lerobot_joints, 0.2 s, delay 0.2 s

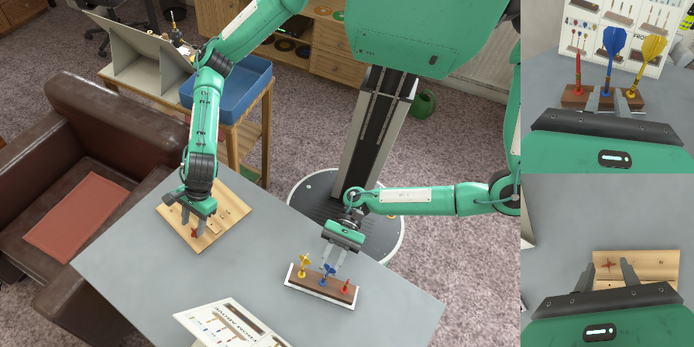R joints 19 43 -33 90 33 -69 41, 600 -398 84, 34 -8 -94, -25 -97 -1, 48. L joints 40 16 -103 82 -41 -74 -66, 561 -3 63, 96 -9 -26, -10 -100 0, 26. Torso joints 843. Base. Camera 992 -23 1012, -55 -23 -80, -39 92 0
{"right_j1.pos": 18.8, "right_j2.pos": 43.0, "right_j3.pos": -33.0, "right_j4.pos": 90.1, "right_j5.pos": 32.9, "right_j6.pos": -69.1, "right_j7.pos": 40.9, "right_grip.pos": 44, "left_j1.pos": 39.6, "left_j2.pos": 15.5, "left_j3.pos": -102.9, "left_j4.pos": 81.6, "left_j5.pos": -41.0, "left_j6.pos": -73.8, "left_j7.pos": -66.3, "left_grip.pos": 23, "t1.pos": 842.7, "forward.pos": 0.0, "left.pos": 0.0, "turn_left.pos": 0.0}

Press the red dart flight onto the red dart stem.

{"right_j1.pos": 18.4, "right_j2.pos": 41.0, "right_j3.pos": -33.5, "right_j4.pos": 86.7, "right_j5.pos": 31.2, "right_j6.pos": -66.6, "right_j7.pos": 41.2, "right_grip.pos": 41, "left_j1.pos": 39.6, "left_j2.pos": 15.5, "left_j3.pos": -102.9, "left_j4.pos": 81.6, "left_j5.pos": -41.0, "left_j6.pos": -73.8, "left_j7.pos": -66.3, "left_grip.pos": 23, "t1.pos": 842.7, "forward.pos": 0.1, "left.pos": 0.0, "turn_left.pos": 0.0}
